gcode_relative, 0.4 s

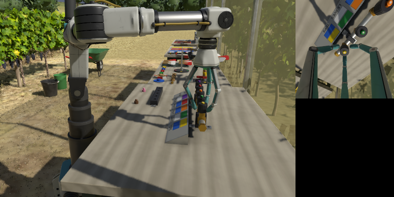R 464 -556 100, 0 0 -100, 97 -22 0, 41, tips 0 -27 199, 23 14 200, -23 13 200. Base. Camera 103 -1269 387, 21 93 -31, 98 -22 0

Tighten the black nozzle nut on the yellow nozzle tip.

G91 G1 X-0.5 Y0.2 Z-0.6 A0.1 B0.1 C-2.3 S25.6
M100 (thumb) 0.0 7.3 0.0
M100 (index) -7.9 -5.2 0.0
M100 (middle) 8.5 -4.9 0.0
